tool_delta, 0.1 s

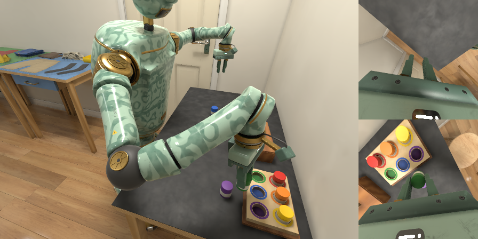R 181 394 301, 11 99 -12, -66 -1 -75, 33. L 257 349 1044, -1 100 1, -98 0 -21, 24. Base. Camera 1298, 1 56 83, 100 -1 0

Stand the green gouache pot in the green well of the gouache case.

R504466501502500485496 L500500500 B500500500
